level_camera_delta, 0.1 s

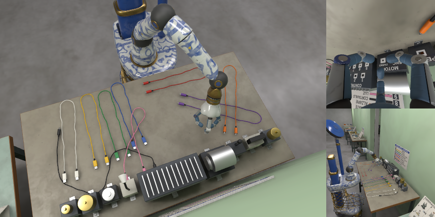R 220 1009 337, -8 84 -54, 79 -28 -55, 30, tips 0 -23 133, 20 11 133, -19 11 133. Base. Camera 1086, 2 92 40, 100 -2 0

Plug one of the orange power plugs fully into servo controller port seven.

R550510513500507500501i500500500m500500500 B500500500
